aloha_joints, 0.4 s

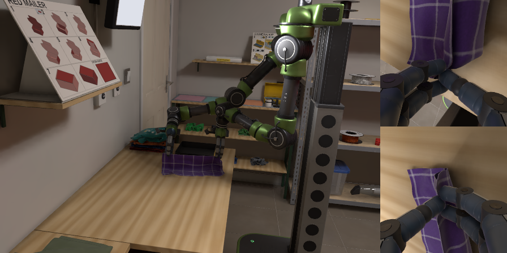R joints -16 36 43 71 -77 77, 623 114 72, -1 50 -87, 17 -86 -49, 0, tips 0 -7 145, 12 4 146, -12 3 146. L joints -36 -5 111 5 -94 136, 373 65 71, -1 47 -88, 18 -87 -47, 0, tips 0 3 145, 12 -6 147, -12 -1 145. Torso joints 659. Base. Camera 245 1743 678, 16 -95 -27, -98 -18 4
[-0.623, -0.089, 1.938, 0.092, -1.640, 2.369, 0.00, 0.000, 0.003, 0.145, 0.012, -0.006, 0.147, -0.012, -0.001, 0.145, -0.286, 0.624, 0.743, 1.246, -1.343, 1.350, 0.00, 0.000, -0.007, 0.145, 0.012, 0.004, 0.146, -0.012, 0.003, 0.146, 0.659, 0.000, 0.000, 0.000]

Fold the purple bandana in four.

[-0.637, -0.081, 1.930, 0.038, -1.677, 2.371, 0.00, 0.000, -0.017, 0.132, 0.012, 0.013, 0.137, -0.012, 0.012, 0.137, -0.292, 0.630, 0.721, 1.294, -1.340, 1.317, 0.00, 0.000, 0.014, 0.133, 0.012, -0.012, 0.138, -0.012, -0.013, 0.138, 0.659, 0.000, 0.000, 0.000]
